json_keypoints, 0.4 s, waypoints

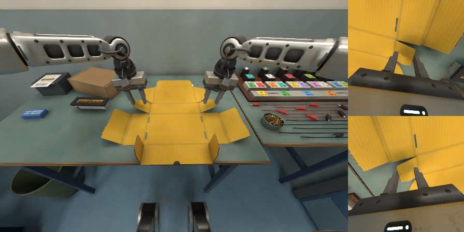R 509 -169 52, 0 9 -100, 1 100 9, 41. L 510 145 53, 0 -10 -100, 1 100 -10, 41. Base. Head -1 47. Camera 119 -1 375, 68 -1 -73, -2 -100 0
{"right": {"points": [508.6, -180.0, 171.3, 508.5, -199.8, 49.0, 508.9, -138.7, 54.5]}, "left": {"points": [509.8, 156.6, 172.1, 510.0, 175.6, 49.7, 509.7, 114.7, 55.6]}, "base": [0.0, 0.0, 0.000], "head": [-0.015, 0.820]}

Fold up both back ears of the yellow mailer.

{"right": {"points": [507.7, -221.0, 137.5, 508.0, -218.8, 13.8, 507.9, -160.5, 29.5]}, "left": {"points": [509.3, 198.1, 137.9, 509.0, 195.1, 14.2, 508.8, 137.0, 30.4]}, "base": [0.5, 0.2, 0.001]}
